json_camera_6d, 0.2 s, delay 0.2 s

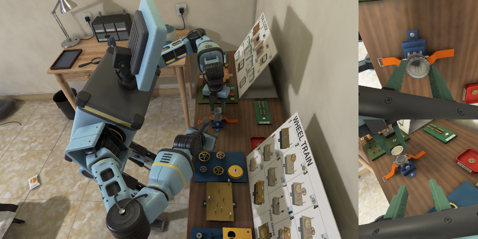R 131 58 1014, 51 -14 85, 84 32 -44, 40. L 180 -49 1154, 18 72 67, 89 18 -42, 42. Base. Camera 1747, -13 -69 -71
{"right": {"position": [0.131, 0.058, 1.014], "rotation": [0.212, -0.937, -0.277, 0.837, 0.320, -0.445], "gripper": 0.040}, "left": {"position": [0.180, -0.049, 1.154], "rotation": [0.427, -0.673, 0.604, 0.887, 0.181, -0.425], "gripper": 0.042}, "base": [0.000, 0.000, 0.000]}

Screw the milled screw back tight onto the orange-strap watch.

{"right": {"position": [0.131, 0.058, 1.014], "rotation": [0.212, -0.937, -0.276, 0.836, 0.320, -0.445], "gripper": 0.040}, "left": {"position": [0.178, -0.041, 1.150], "rotation": [0.273, -0.719, 0.639, 0.952, 0.109, -0.284], "gripper": 0.032}, "base": [0.000, 0.000, 0.000]}
